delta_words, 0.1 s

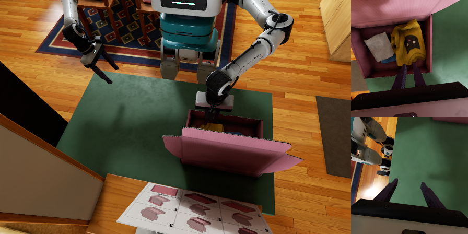R -362 786 696, 37 93 -8, -25 2 -97, 81. L 110 754 408, 1 100 6, -99 0 16, 21. Base. Camera 903, -4 87 49, 100 5 0

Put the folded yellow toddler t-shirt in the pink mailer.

R right 0 L right 2 down 25 away 15 tipnear 1 cw 1 B500500500
